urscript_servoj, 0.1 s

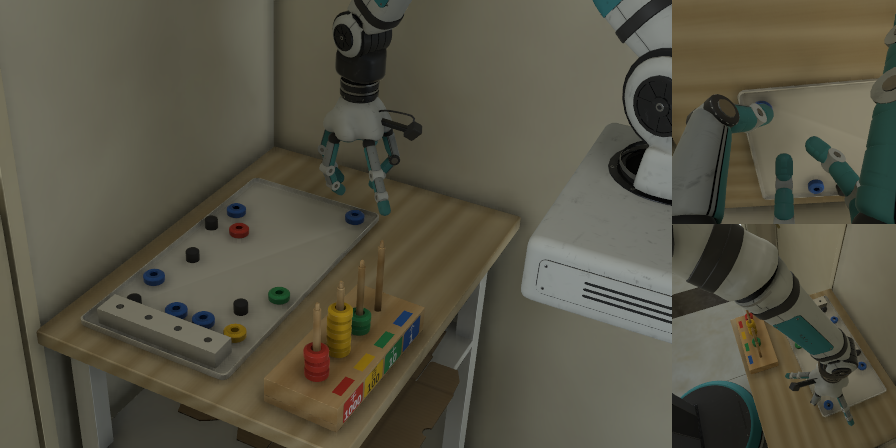R joints 21 45 103 1 33 -52, 554 -184 104, 0 1 -100, 86 51 0, 43, tips 0 -30 147, 113 -37 129, 18 24 147, -17 24 146, -113 -36 129. Torso joints 765. Base. Camera -53 1099 915, 38 -76 -53, -89 -46 3
servoj([0.3599, 0.7798, 1.7923, 0.0107, 0.5738, -0.9031])
rq_move(185)
set_thumb([0.000, -0.030, 0.147])
set_index([0.113, -0.037, 0.129])
set_middle([0.018, 0.024, 0.147])
set_ring([-0.017, 0.024, 0.146])
set_little([-0.113, -0.036, 0.129])
set_torso([0.765])
set_base([0.000, 0.000, 0.0000])

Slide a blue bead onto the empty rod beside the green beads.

servoj([0.3966, 0.8884, 1.6899, 0.0014, 0.5616, -0.9928])
set_thumb([0.000, -0.029, 0.146])
set_index([0.112, -0.036, 0.130])
set_ring([-0.017, 0.023, 0.146])
set_little([-0.113, -0.037, 0.130])
set_base([0.000, 0.000, -0.0001])
